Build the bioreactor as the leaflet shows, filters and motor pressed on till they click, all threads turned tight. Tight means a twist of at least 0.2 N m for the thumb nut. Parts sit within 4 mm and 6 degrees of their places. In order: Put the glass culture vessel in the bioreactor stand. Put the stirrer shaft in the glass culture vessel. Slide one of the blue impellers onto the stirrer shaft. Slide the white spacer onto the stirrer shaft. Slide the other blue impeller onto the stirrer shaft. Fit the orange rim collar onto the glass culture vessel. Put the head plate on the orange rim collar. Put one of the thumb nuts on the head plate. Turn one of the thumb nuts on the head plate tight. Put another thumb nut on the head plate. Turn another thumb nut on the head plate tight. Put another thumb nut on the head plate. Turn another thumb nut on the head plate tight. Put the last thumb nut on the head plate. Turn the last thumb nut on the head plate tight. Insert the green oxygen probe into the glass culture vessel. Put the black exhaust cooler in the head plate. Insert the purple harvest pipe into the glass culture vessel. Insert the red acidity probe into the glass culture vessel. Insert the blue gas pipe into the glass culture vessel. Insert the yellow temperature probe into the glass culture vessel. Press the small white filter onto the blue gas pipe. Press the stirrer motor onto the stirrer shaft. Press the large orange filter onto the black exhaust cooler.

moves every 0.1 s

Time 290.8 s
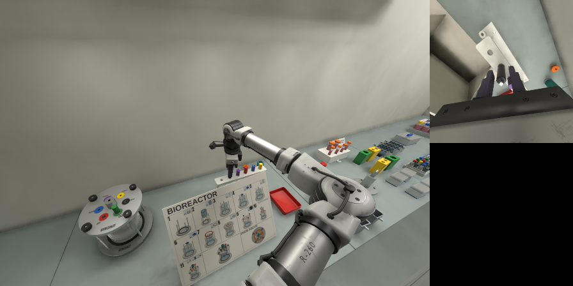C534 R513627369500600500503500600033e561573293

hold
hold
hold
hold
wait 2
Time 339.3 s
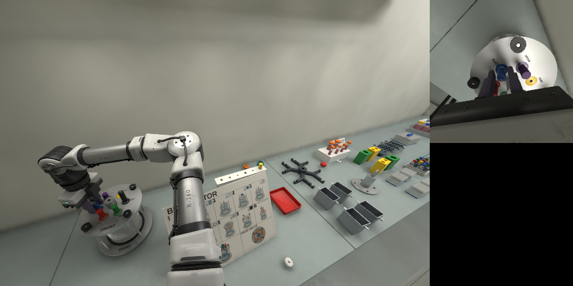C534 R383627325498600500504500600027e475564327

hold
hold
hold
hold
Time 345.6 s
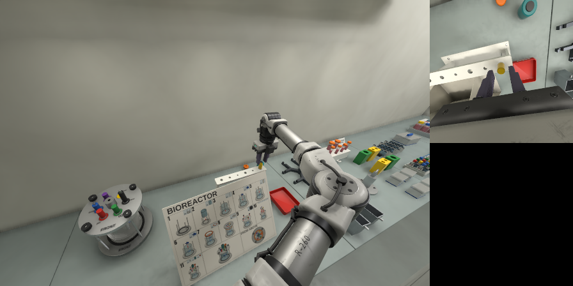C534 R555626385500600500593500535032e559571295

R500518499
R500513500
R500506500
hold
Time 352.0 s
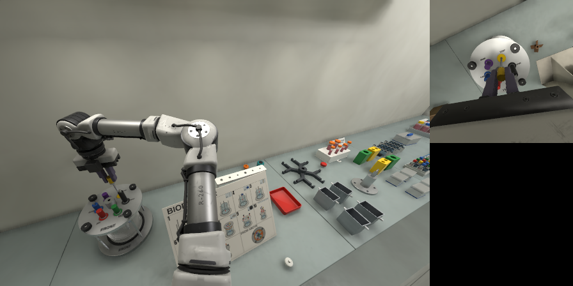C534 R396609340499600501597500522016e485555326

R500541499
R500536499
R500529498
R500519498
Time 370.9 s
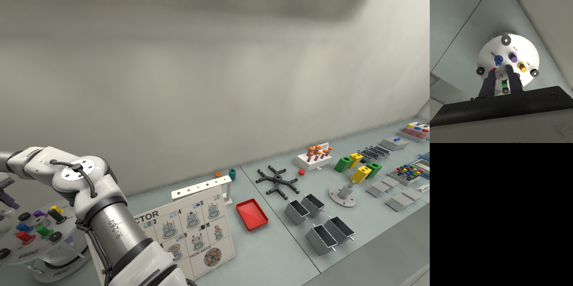C534 R336608308500600500516500599026e424565301

hold
R500500497
R500501493
R500507493
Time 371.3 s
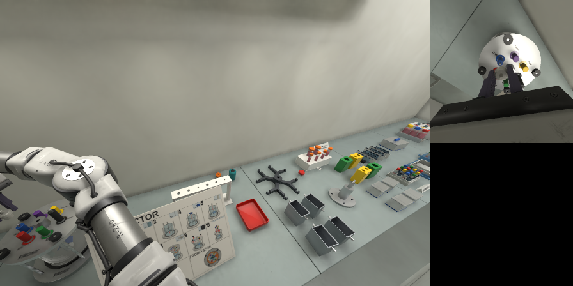C534 R336608306500600500516500599026e424565301

R500513496500499500500
R500514499
R500510500
R500505500
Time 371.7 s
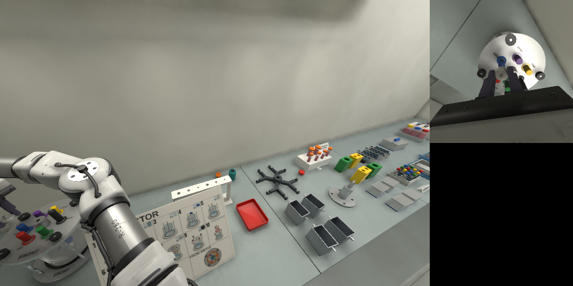C534 R336613306500600500515500599026e425567302

R500503500
hold
hold
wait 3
R500499499
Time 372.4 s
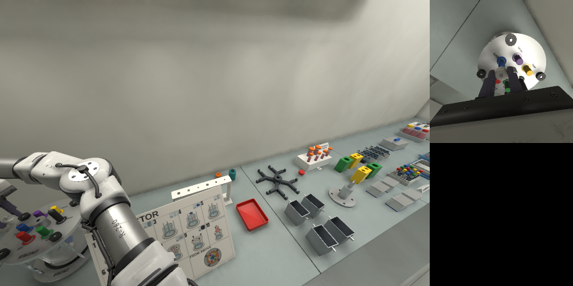C534 R336614306500600500515500599026e425568302

hold
hold
hold
R501502500
R501504500
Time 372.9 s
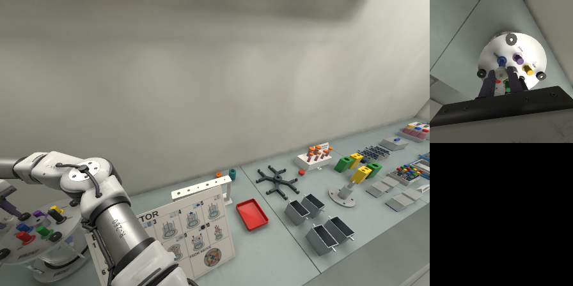C534 R336614305500600500515500599026e425568302

R501505500
R500505500
R500505500
R500506500
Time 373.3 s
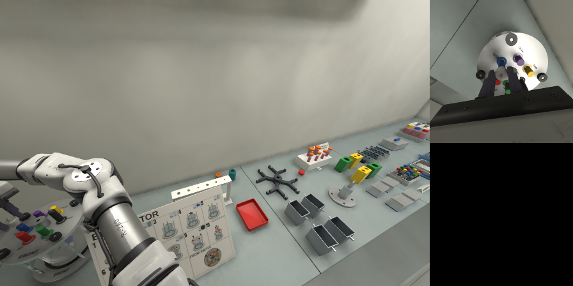C534 R336616305500600500515500599026e425569303

R500506500
R500505500
R500505499
R500506499
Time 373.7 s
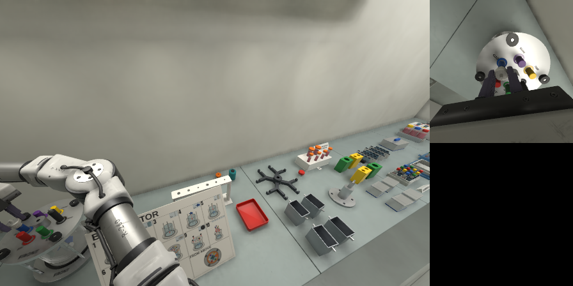C534 R336619305500600500515500599026e425570303

R500506500
R500506500
R500508499
R500510499499500499500
R500512499
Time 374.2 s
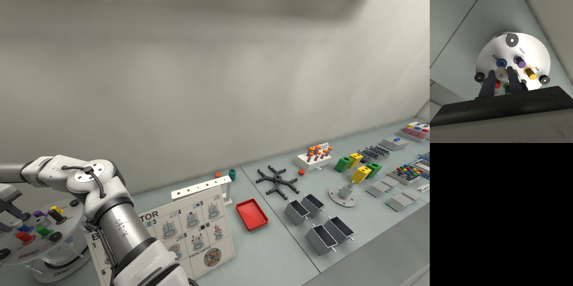C534 R336619306499600501515500599026e425570304

R500514499
R500515499
hold
R499501500500500500500
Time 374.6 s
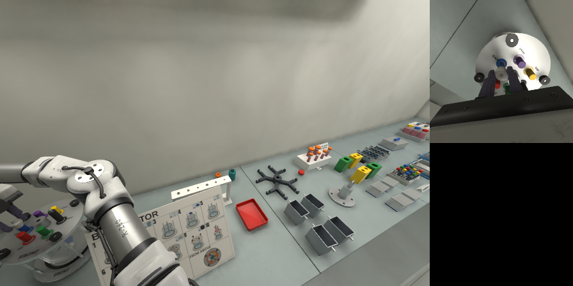C534 R336619306499600501516499599026e425571304

R499501500499500499500
hold
R500501499500500500500
hold
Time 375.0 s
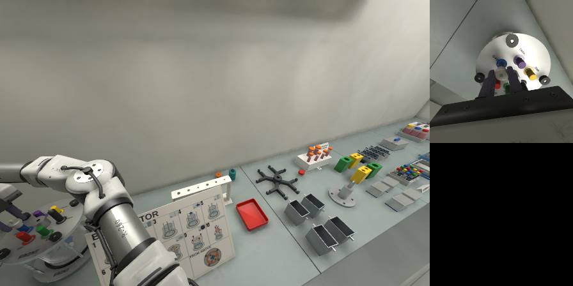C534 R336619306500600500516500599026e425570303

hold
R501497498499500499500
R501494498
R500492498
R500493498
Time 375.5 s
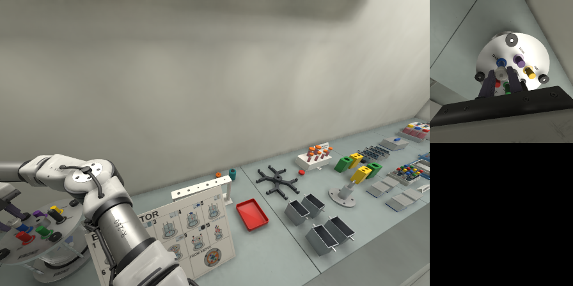C534 R336617306500600500516500599026e425569303

R500495499
hold
hold
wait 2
R501501498
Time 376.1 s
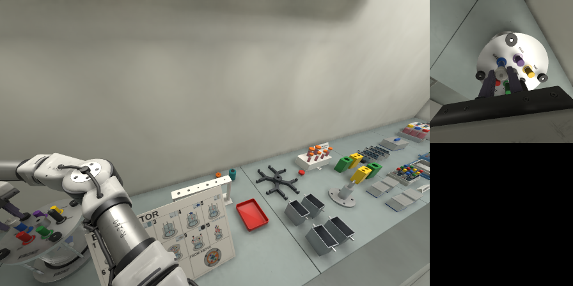C534 R336616306500600500516500599026e425569302

R501504498
R500506499
R500506499499500499513
R501504499
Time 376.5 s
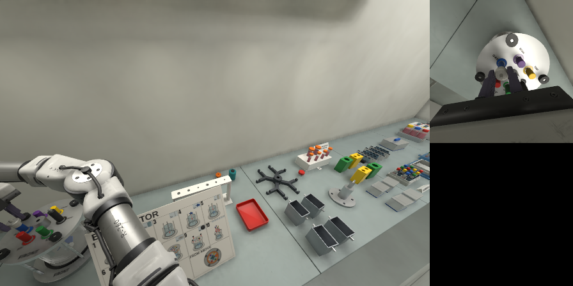C534 R336618306500600500516499599026e425570303

hold
hold
R500500500
hold
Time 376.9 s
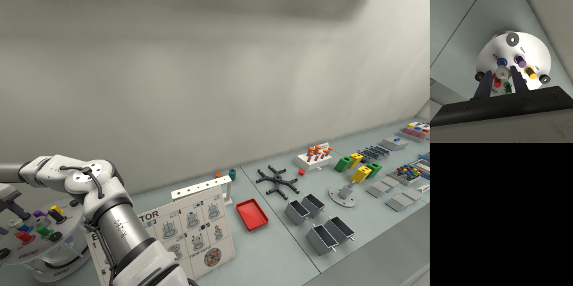C534 R336619305501600500515500599039e425570303

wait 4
R500501501
hold
hold
hold
